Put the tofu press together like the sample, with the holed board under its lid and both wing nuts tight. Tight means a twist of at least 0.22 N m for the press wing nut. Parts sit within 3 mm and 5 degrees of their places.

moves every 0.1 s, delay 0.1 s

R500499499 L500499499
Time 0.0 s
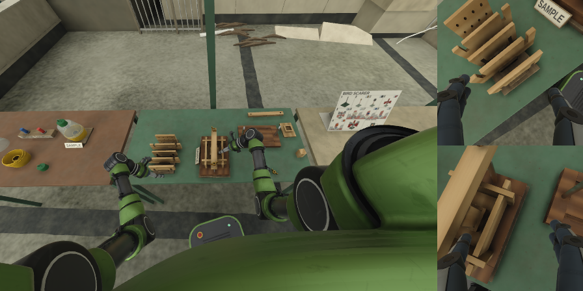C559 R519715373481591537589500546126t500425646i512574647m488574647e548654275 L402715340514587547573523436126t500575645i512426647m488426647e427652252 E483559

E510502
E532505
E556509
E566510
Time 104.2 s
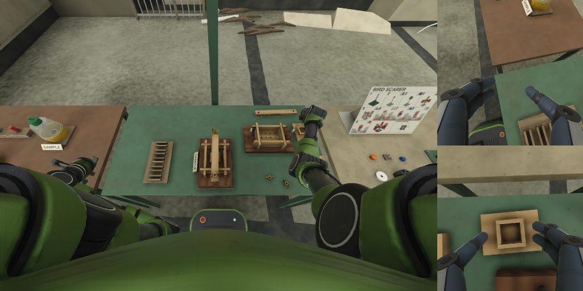C562 R639703390536593500504498400074t500454645i512545646m488545647e580635297 L359658304450585517532500595050t500534645i512467646m488467647e448655245 E500562

R499522499
R499515499
hold
hold
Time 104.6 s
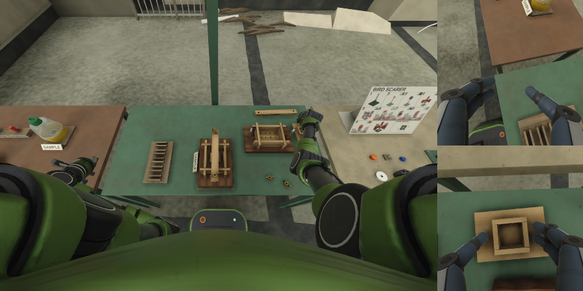C562 R639710390536593500504498400074t500454645i512545646m488545647e581633299 L359658304450585517532500595050t500534645i512467646m488467647e448655245 E500562

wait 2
Rt500504500i500496500m500496500
Rt500512500i500488500m500488500
Rt500512500i500488500
Rt500511500i500489500m500488500
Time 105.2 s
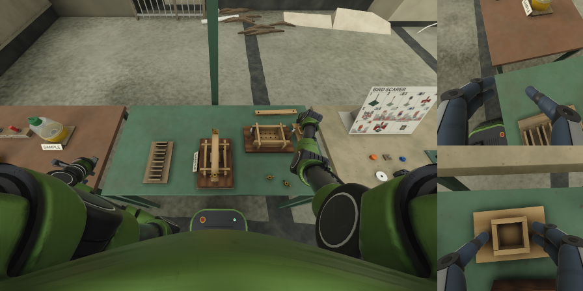C562 R639710390536593500504498400068t500458645i512541646m488544646e581633299 L359658304450585517532500595050t500534645i512467646m488467647e448655245 E500562

Rt500501500i500495500m500495500
Rt500499500i500501500m500495500
Rt500504499i500497499m500498500
Rt500513497i500491498m500492499
Rt500520495i500485497m500486498
Rt500521495i500484497m500484497
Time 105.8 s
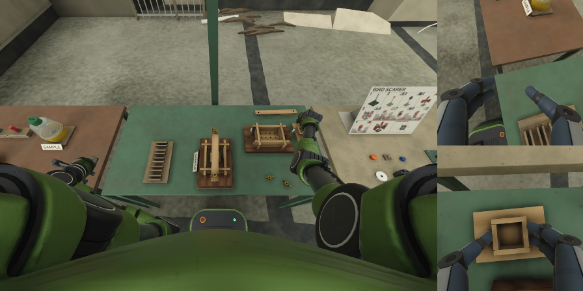C562 R639710390536593499504498400054t500465645i512535646m488536646e581633300 L359658304450585517532500595050t500534645i512467646m488467647e448655245 E500562

Ri500483497
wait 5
R500498499
R499488499
R499474499
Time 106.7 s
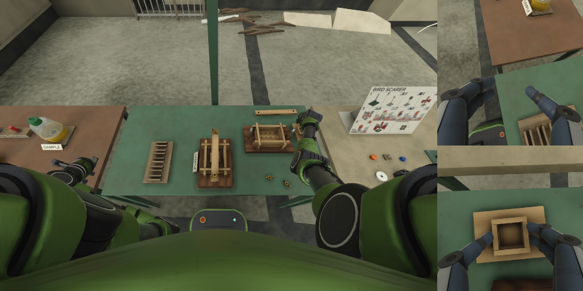C562 R639710390536593499504498400052t500466645i512535646m488535646e581633299 L359658304450585517532500595050t500534645i512467646m488467647e448655245 E500562

R497453498500498499500
R492437497500495499500
R484427495500489500500
R476424492500483500500
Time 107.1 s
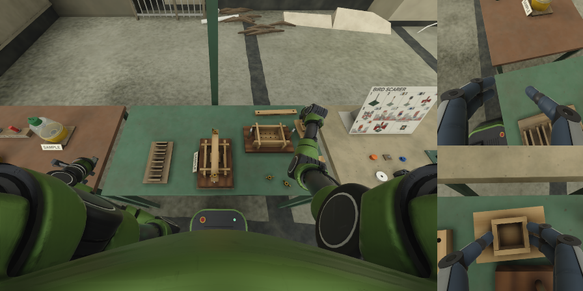C562 R637697390536593501507498400052t500466645i512535646m488535646e579636296 L359658303450585517532500595050t500534645i512467646m488467647e448655244 E500562

R466430489500475500500
R458439487500469500500
R452453485500465500500
R450465485500463500500
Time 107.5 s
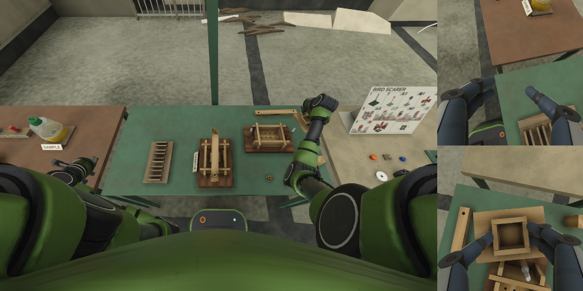C562 R627676387535593510533498405052t500466645i512535646m488535646e576640290 L359658304450585517532500595050t500534645i512467646m488467647e448655245 E500562

R449477485500463500500
R450485485500463500500
R449492485500463501500
R450497485500462501500
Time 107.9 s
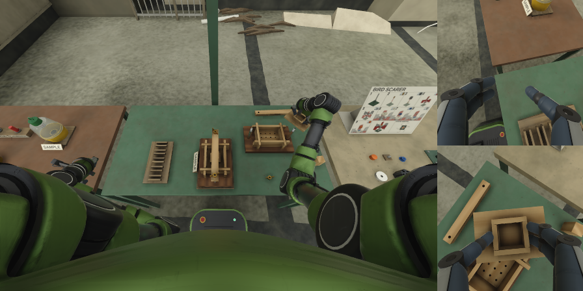C562 R611668383529593523566498425052t500466645i512535646m488535646e572644285 L359658304450585517532500595050t500534645i512467646m488467647e448655245 E500562

R450501486500462501500
R450506486499462500500
R450512486499463500500
R450519486500463501500
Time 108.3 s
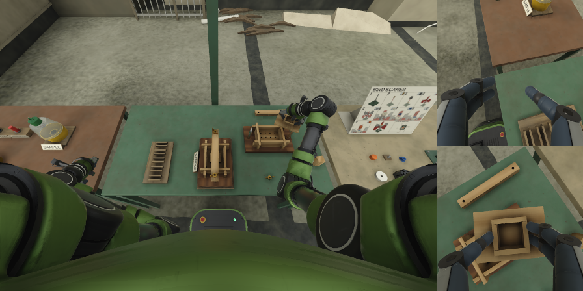C562 R595669379517593532591497458052t500466645i512535646m488535646e569647281 L359658304450585517532500595050t500534645i512467646m488467647e448655245 E500562

R455532487500467501500
R462542489500472501500
R474544492500481501500
R485538494500489501500
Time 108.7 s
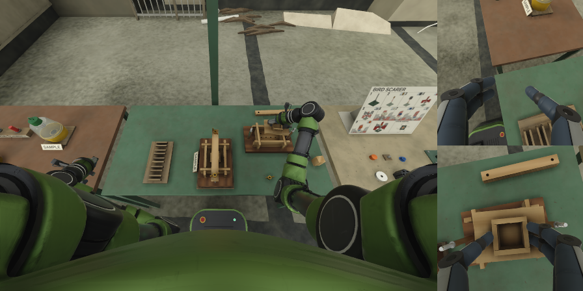C562 R581679376505593536600498491052t500466645i512535646m488535646e566648277 L359658304450585517532500595050t500534645i512467646m488467647e448655245 E500562

R494524497500495500500
hold
hold
hold
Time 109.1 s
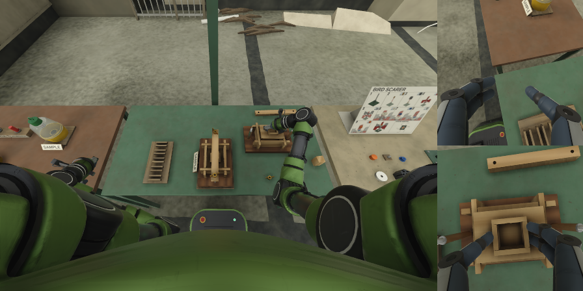C562 R579687375503593536600498498052t500466645i512535646m488535646e565649276 L359658304450585517532500595050t500534645i512467646m488467647e448655245 E500562

R500500499
hold
R500500499
R500506499
R499512499500500499500
R499520499
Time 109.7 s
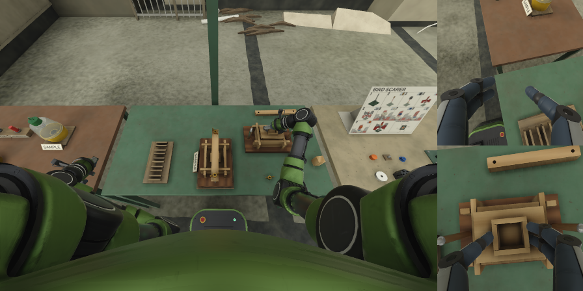C562 R579688376503593536600498498052t500466645i512535646m488535646e565649276 L359658304450585517532500595050t500534645i512467646m488467647e448655245 E500562

R499524499
R500524499
R500523499
R500516499
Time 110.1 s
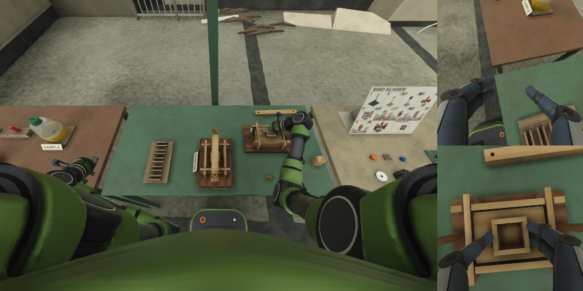C562 R579695376503593535600497498052t500466645i512535646m488535646e564650275 L359658304450585517532500595050t500534645i512467646m488467647e448655245 E500562

hold
hold
hold
hold
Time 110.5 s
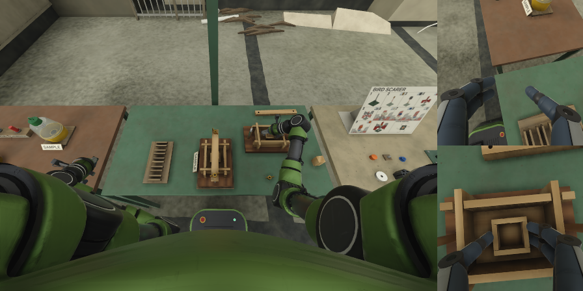C562 R579699376503593536600497498052t500466645i512535646m488535646e564650274 L359658304450585517532500595050t500534645i512467646m488467647e448655245 E500562

hold
R501500499
R501502499
R501504499
R500505499
R500505499
